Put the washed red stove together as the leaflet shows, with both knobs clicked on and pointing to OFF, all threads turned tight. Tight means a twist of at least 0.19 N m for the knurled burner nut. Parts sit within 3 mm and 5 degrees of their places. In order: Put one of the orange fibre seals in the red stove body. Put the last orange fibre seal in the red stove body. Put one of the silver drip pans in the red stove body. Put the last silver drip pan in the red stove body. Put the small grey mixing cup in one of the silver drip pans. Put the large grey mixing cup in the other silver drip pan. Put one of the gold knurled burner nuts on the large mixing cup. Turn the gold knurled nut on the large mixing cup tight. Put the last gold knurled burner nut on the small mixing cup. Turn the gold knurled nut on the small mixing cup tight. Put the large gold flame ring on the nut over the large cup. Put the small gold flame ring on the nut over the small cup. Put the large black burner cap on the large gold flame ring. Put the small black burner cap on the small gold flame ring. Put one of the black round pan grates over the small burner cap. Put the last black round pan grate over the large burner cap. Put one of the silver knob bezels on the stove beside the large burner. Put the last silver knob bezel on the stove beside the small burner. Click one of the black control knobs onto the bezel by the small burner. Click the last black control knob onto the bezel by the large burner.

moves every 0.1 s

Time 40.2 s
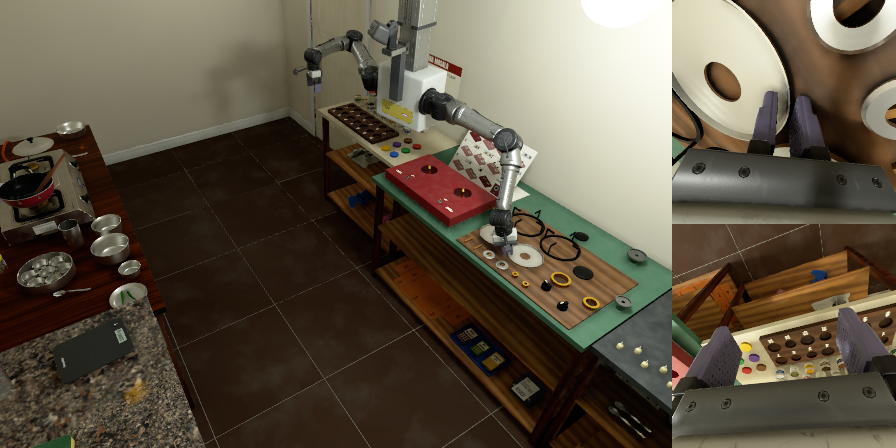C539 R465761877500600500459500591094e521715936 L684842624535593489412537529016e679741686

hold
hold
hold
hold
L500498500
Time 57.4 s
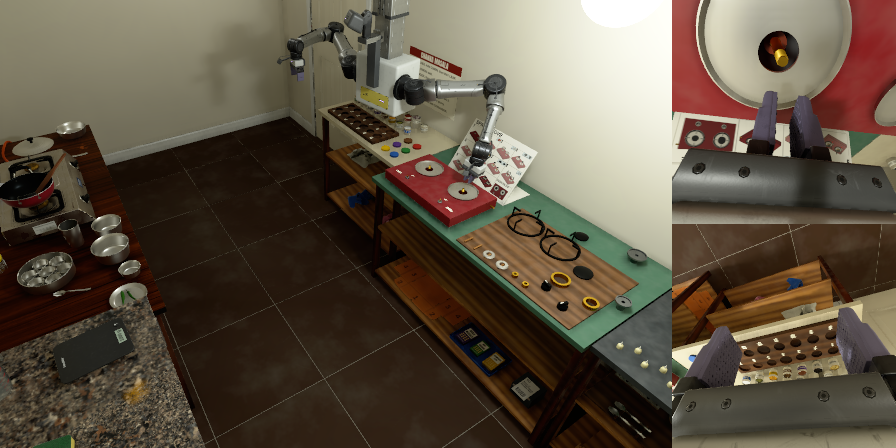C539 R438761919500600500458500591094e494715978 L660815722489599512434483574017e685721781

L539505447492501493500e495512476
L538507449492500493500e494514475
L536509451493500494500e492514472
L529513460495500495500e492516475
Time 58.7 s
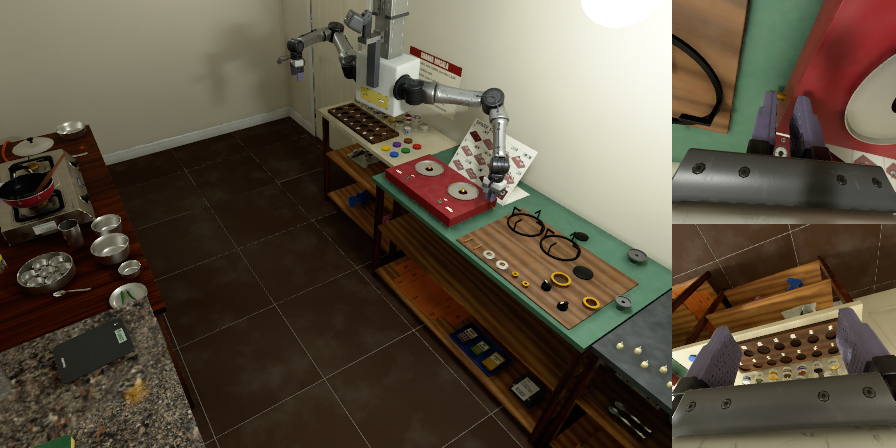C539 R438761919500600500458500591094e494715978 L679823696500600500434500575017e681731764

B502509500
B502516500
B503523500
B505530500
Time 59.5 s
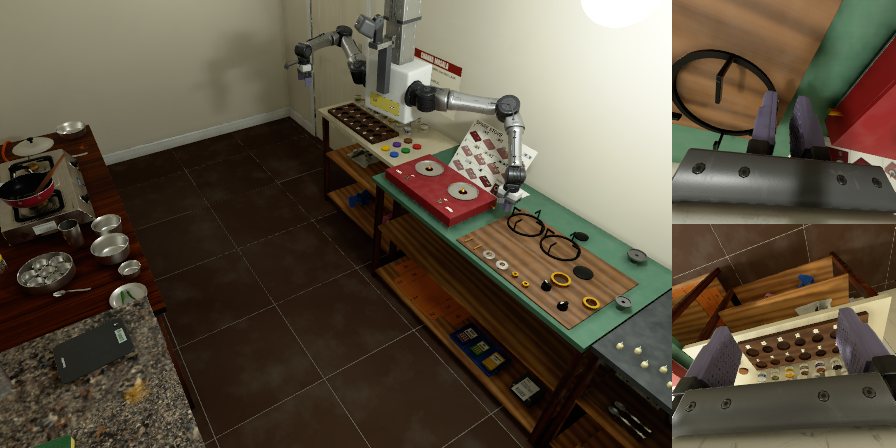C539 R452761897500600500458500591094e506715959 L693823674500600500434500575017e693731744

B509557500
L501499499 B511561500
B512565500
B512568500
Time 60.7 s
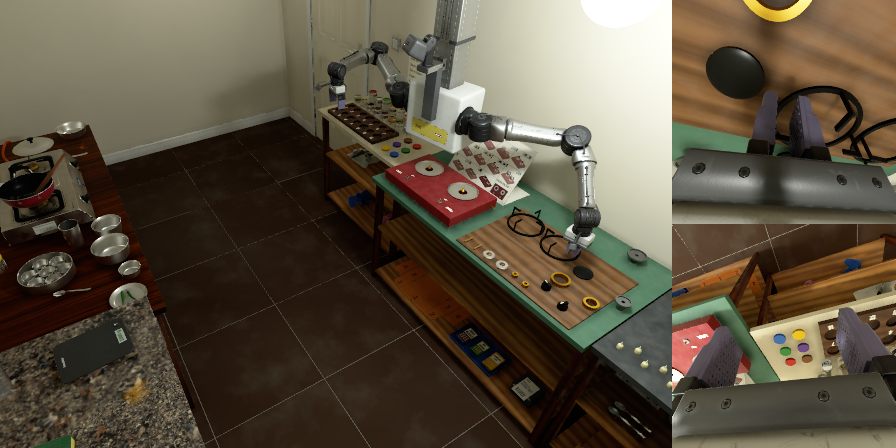C539 R499761821500600500458500591094e553715884 L740823599500600500434500575017e739731669

B512568500
B512565500
B511562501
B509558501
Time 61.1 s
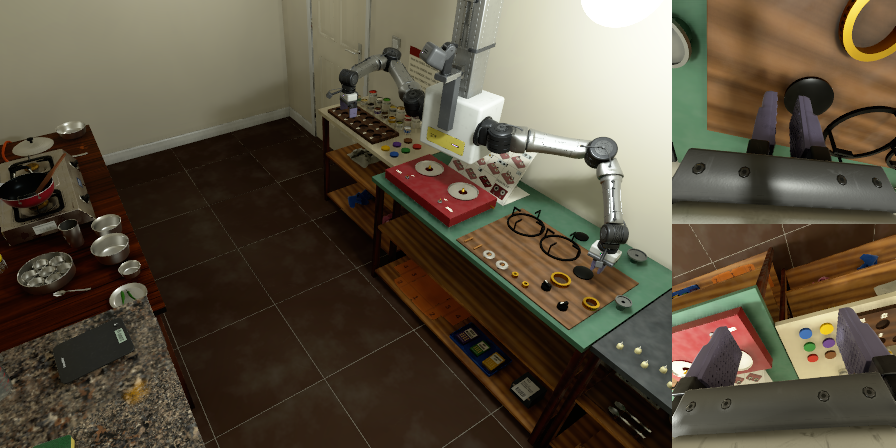C539 R513761797500600500458500591094e567715860 L755823575500600500434500575017e754731646

B508553500
B508547500
B508541500
B507536500
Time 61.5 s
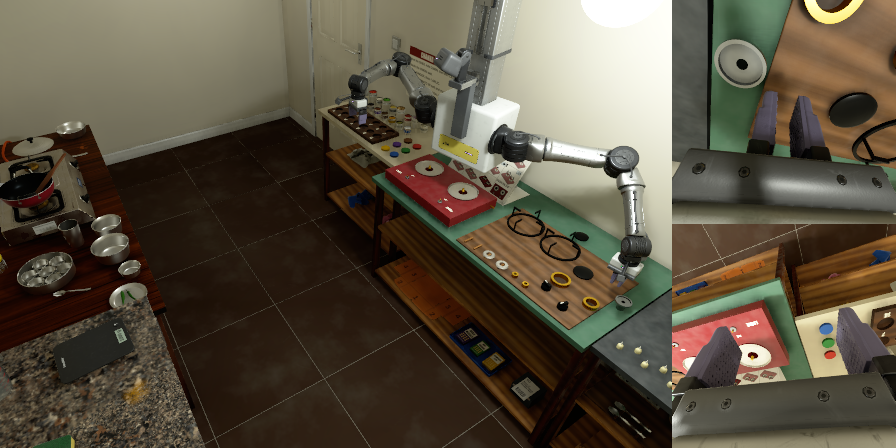C539 R524761780500600500458500591094e578715842 L765823558500600500434500575017e765731628

B505530500
B504524500
B503517500
B501510500
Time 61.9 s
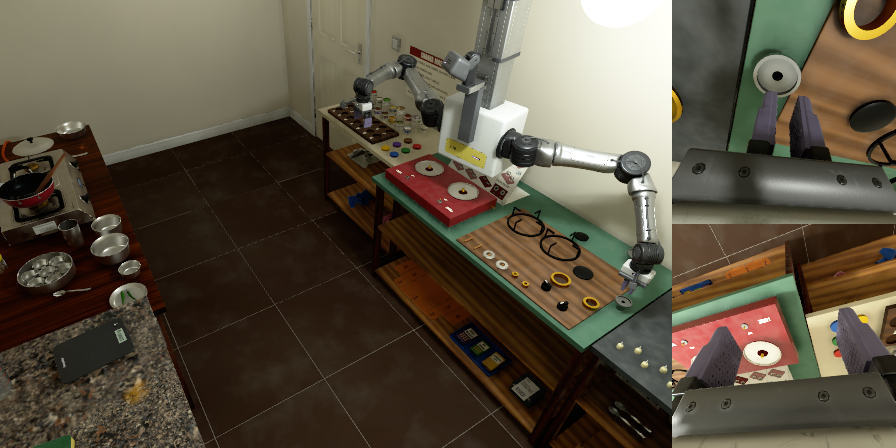C539 R529761773500600500458500591094e584715833 L770822551500600500434500575017e771731619

hold
hold
hold
hold
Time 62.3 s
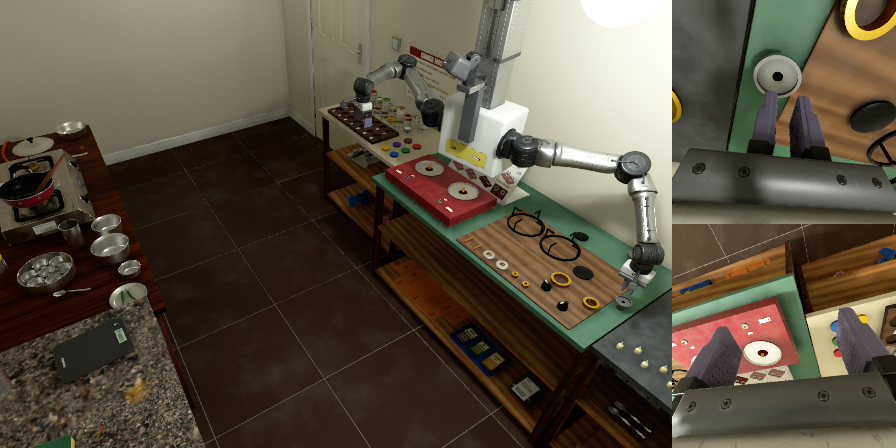C539 R529761772500600500458500591094e585715832 L770823551500600500434500575017e771731618

hold
hold
hold
L500504499500500500540
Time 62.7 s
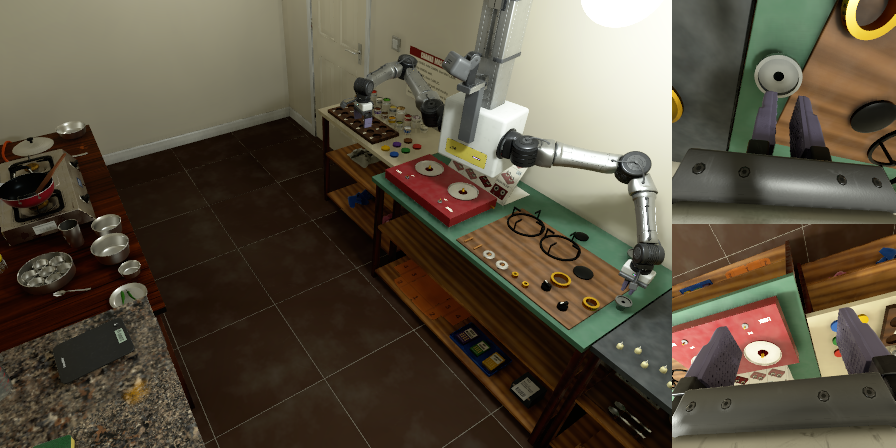C539 R529761772500600500458500591094e585715832 L770823551500600500434500575017e771731618

L502507499500500500540
L502508499500500500540
L502508499500500500540
L501509499500500500540
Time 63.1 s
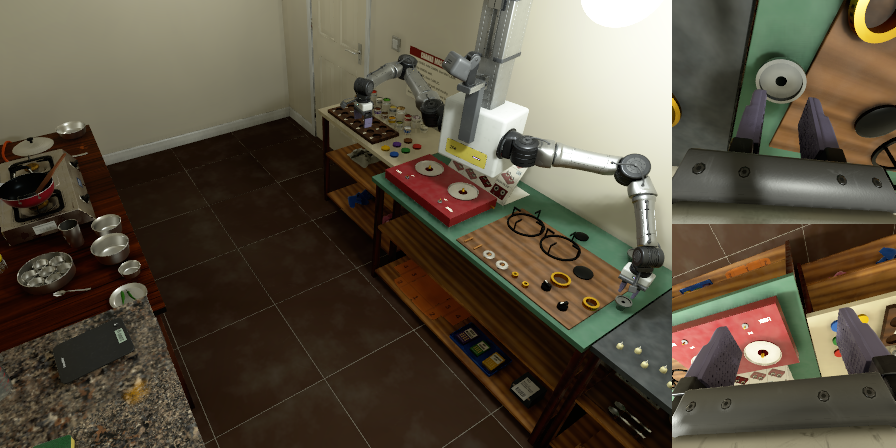C539 R529761772500600500458500591094e585715832 L771826550500600501434500575034e771732617

L501509499500500500540
L501509499
L501508499
L501508499
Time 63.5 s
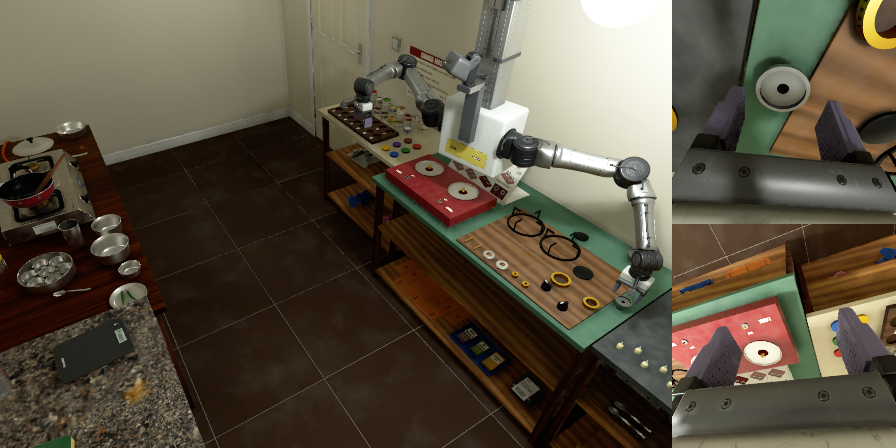C539 R529761772500600500458500591094e585715832 L771830550500600501434500575070e770734615

L501509499
L500509500
L500509500
L500511500
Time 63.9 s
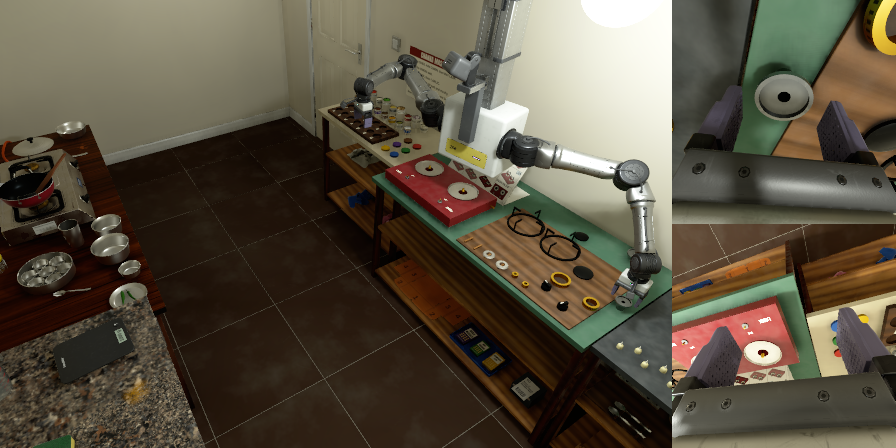C539 R529761772500600500458500591094e585715832 L772833550500600501434500575074e769736613

L500512500
L500512500
L500510500
L500506500
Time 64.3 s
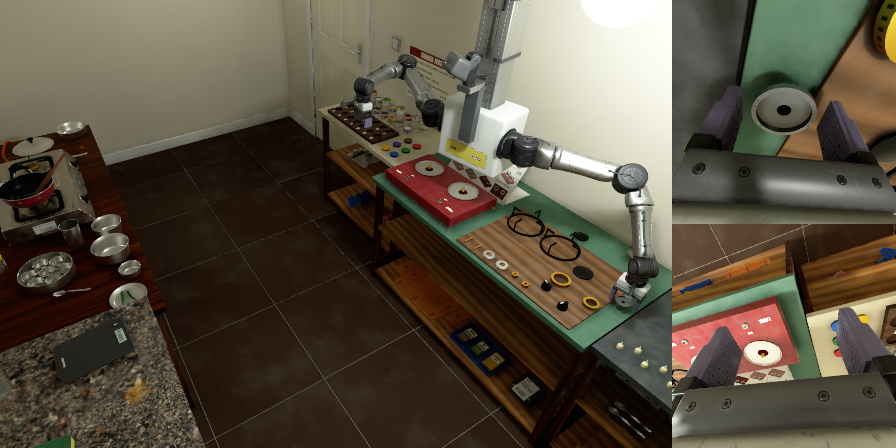C539 R529761772500600500458500591094e585715832 L771839550500600501434500575074e768738611

hold
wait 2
L500500500500500500478
hold
hold
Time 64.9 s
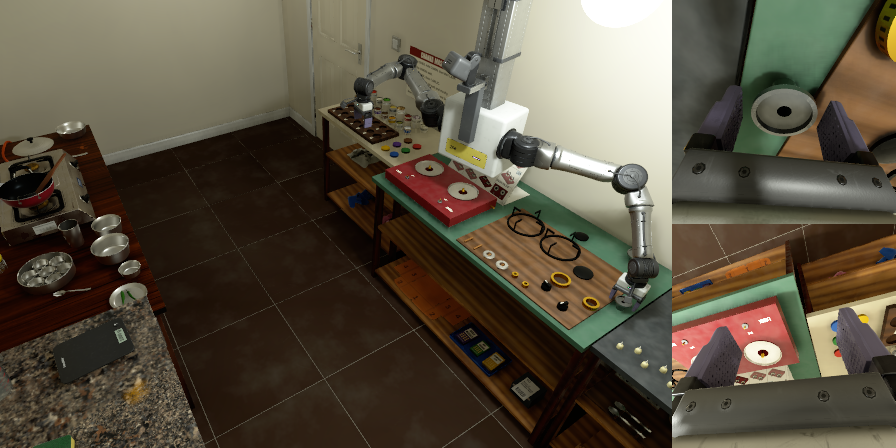C539 R529761772500600500458500591094e585715832 L772839550500600501434500575071e768738610

hold
hold
hold
L499495501
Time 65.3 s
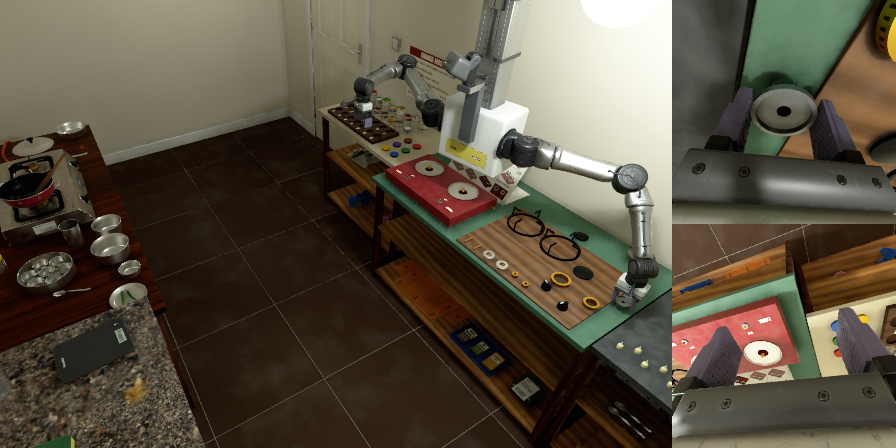C539 R529761772500600500458500591094e585715832 L772839550500600501434500575058e768738610

L499485502500500500493
L497475511500500500504
L493468527
L488466543
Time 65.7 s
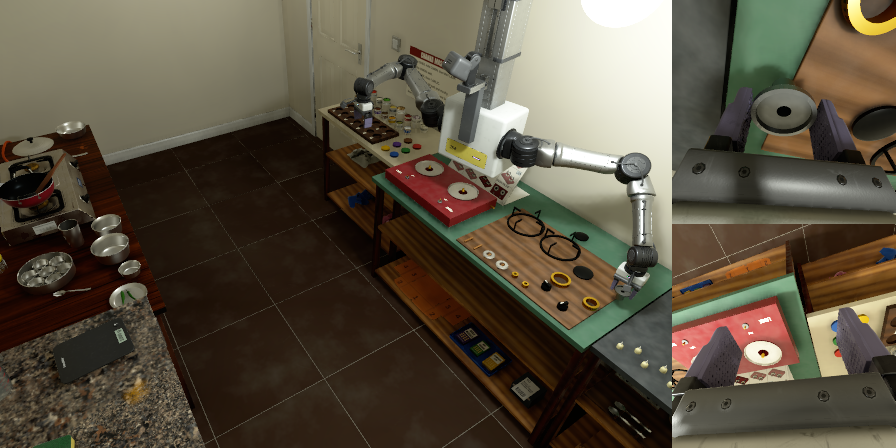C539 R529761772500600500458500591094e585715832 L769828557501600500434500575058e771732618

L484467554e516468551
L482470558500499501500
L482471560
L482471559
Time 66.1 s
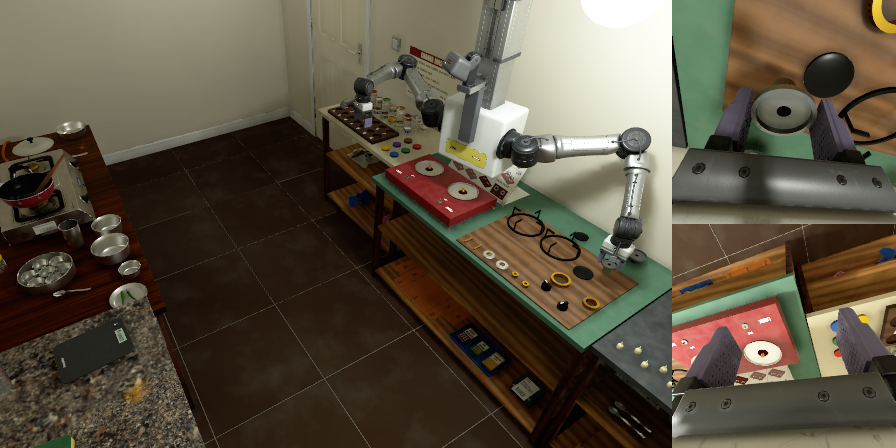C539 R529761772500600500458500591094e585715832 L762815581501600500433501574058e776717639

L483471557500500501500e492450534
L485476550e484444517
L488482537e483453506
L492489522e488472502
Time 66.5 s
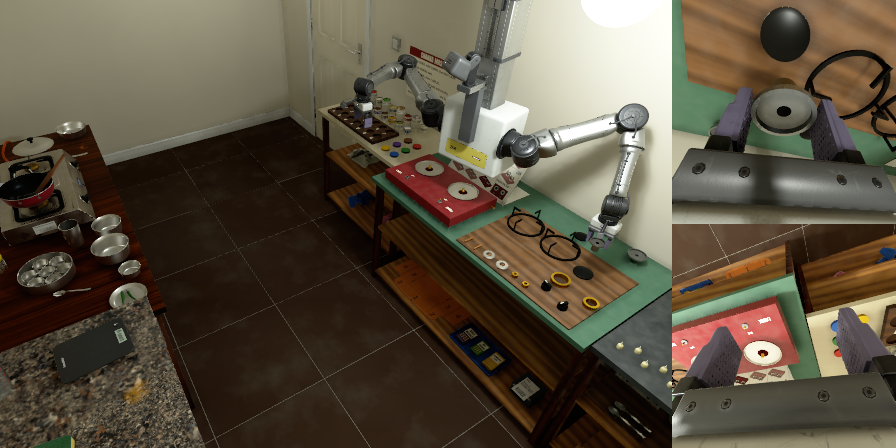C539 R529761772500600500458500591094e585715832 L756805599500600499433501574058e771697649

L497495510
hold
hold
L500500500
B500498500
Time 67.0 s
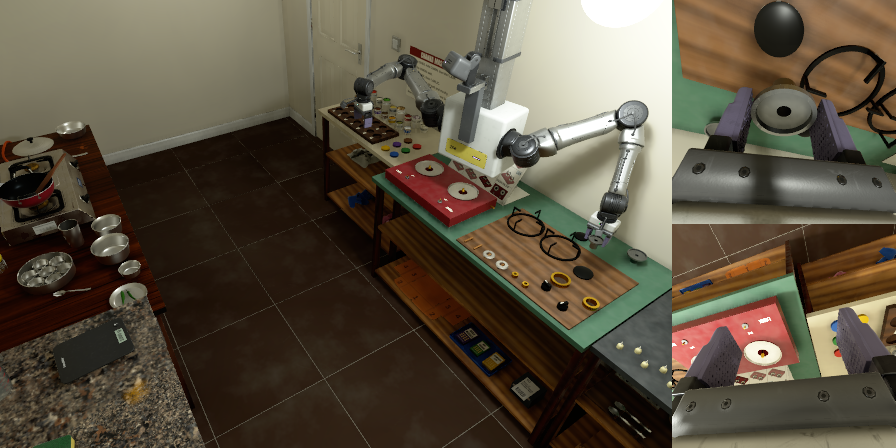C539 R529761772500600500458500591094e585715832 L756805600500600500433500574058e770694649

B499494499
B498487498
B497479497
B495472496
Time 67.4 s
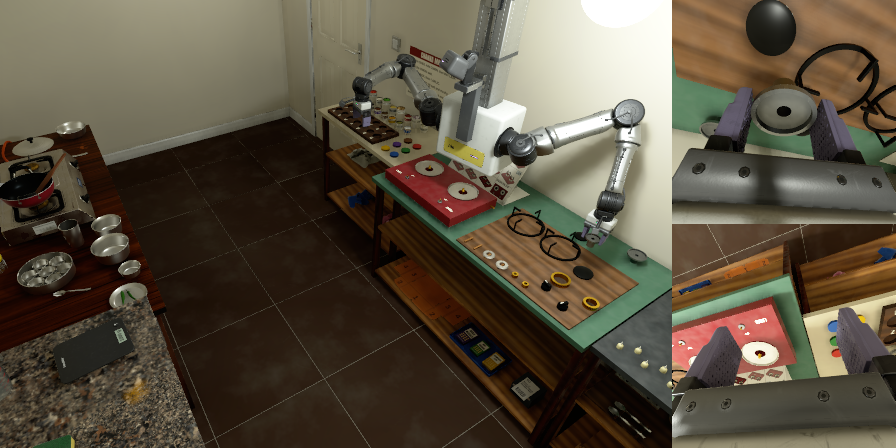C539 R528761775500600500459500591094e582715837 L754805603500600500433500575058e767694652

B494465494
B493459493
B493453493
B492447492
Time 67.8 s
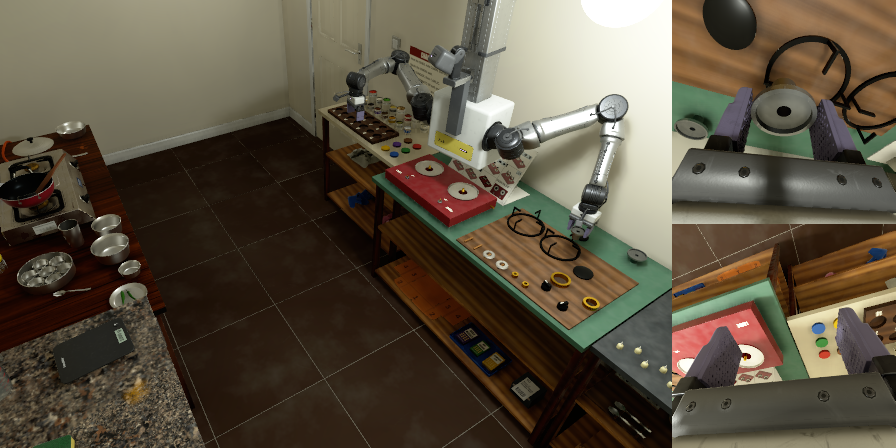C539 R519761793500600500460500592094e576715852 L742805616500600500435500576058e757694665

B491443491
B491438490
B492435490
B491431489
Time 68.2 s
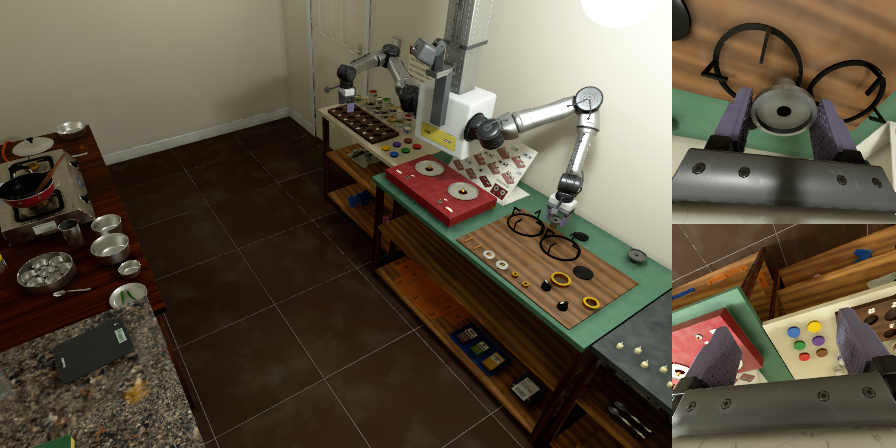C539 R507761819500600500463500593094e566715876 L725805636500600500437500578058e742694683

B491429489
B492427489
B493426489
B493425488
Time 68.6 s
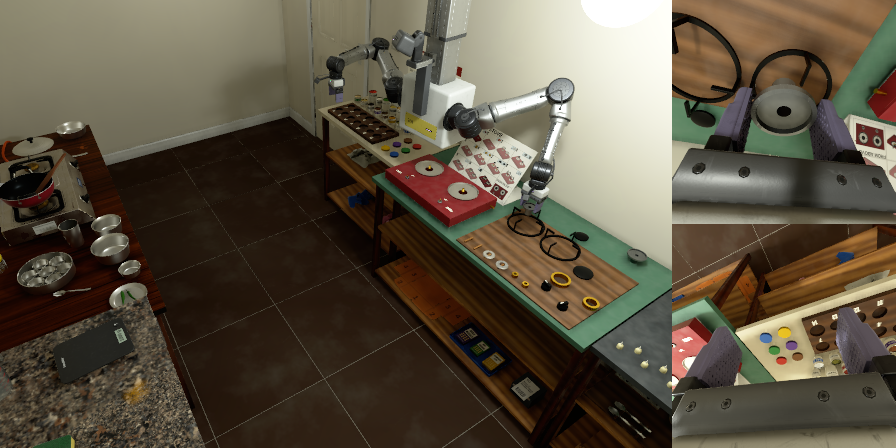C539 R495761845500600500466500594094e554715904 L708805656500600500439500579058e723694706

B493425488
B494427489
B495429489
B496431489
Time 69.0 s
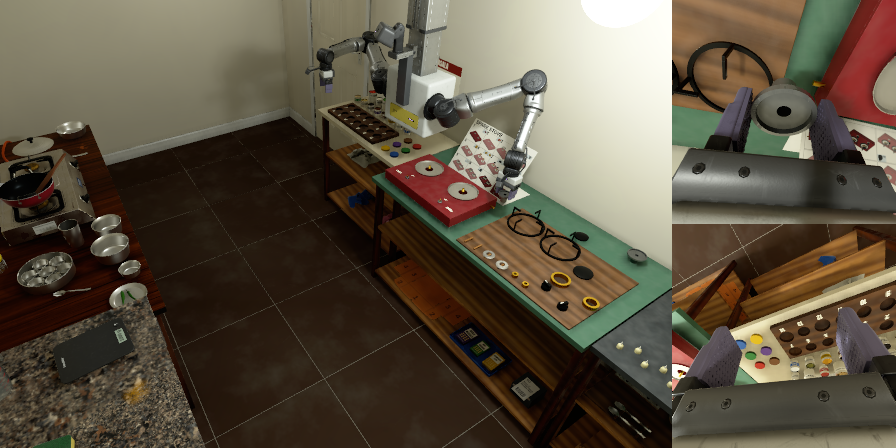C539 R480761879500600500469500595094e542715932 L685805682500600500442500582058e705694729

B497434490
B497438491
B498443491
B499448492
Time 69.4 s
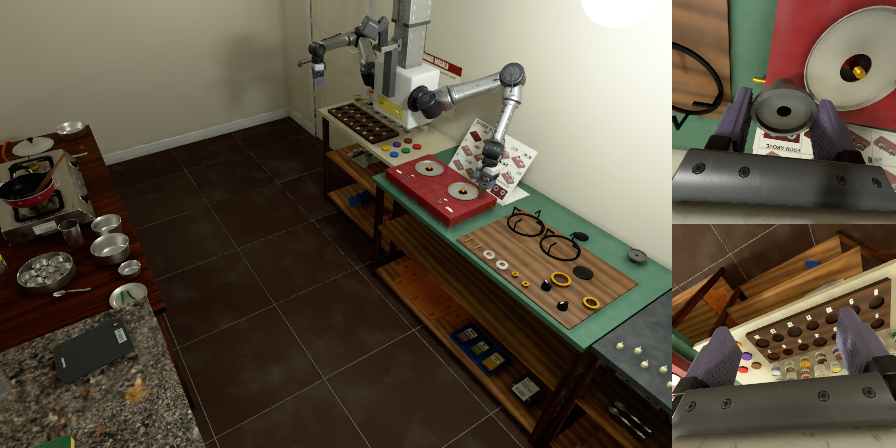C539 R468761905500600500472500596094e532715956 L668805702500600500445500583058e689694748

B499453493
B499459494
B499466494
B499473495
